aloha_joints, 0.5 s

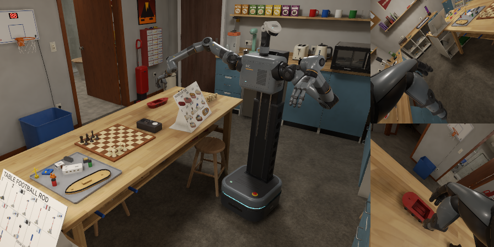R joints 51 117 -94 74 -96 38 -117, 322 -789 194, -7 -7 -99, 21 -98 6, 49, tips 17 14 124, 27 80 125, 6 80 124, -13 40 67. L joints -3 62 43 132 74 -103 20, 418 439 404, 0 0 -100, -100 0 0, 96, tips 17 13 122, 29 -106 123, 6 -107 125, -18 -107 121. Torso joints 714. Base. Camera 1840 1003 914, -65 -64 -42, -70 71 0
[-0.058, 1.075, 0.743, 2.301, 1.286, -1.796, 0.354, 1.00, 0.017, 0.013, 0.122, 0.029, -0.106, 0.123, 0.006, -0.107, 0.125, -0.018, -0.107, 0.121, 0.895, 2.045, -1.648, 1.293, -1.677, 0.669, -2.037, 0.52, 0.017, 0.014, 0.124, 0.027, 0.080, 0.125, 0.006, 0.080, 0.124, -0.013, 0.040, 0.067, 0.714, 0.000, 0.000, 0.000]

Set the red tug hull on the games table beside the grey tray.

[-0.058, 1.075, 0.743, 2.300, 1.285, -1.796, 0.353, 1.00, 0.017, 0.013, 0.122, 0.029, -0.106, 0.123, 0.006, -0.107, 0.125, -0.018, -0.107, 0.121, 0.696, 1.772, -1.808, 0.889, -1.093, 0.429, -2.321, 0.41, 0.017, 0.021, 0.124, 0.027, 0.075, 0.125, 0.006, 0.075, 0.124, -0.013, 0.040, 0.067, 0.714, 0.000, 0.000, 0.000]
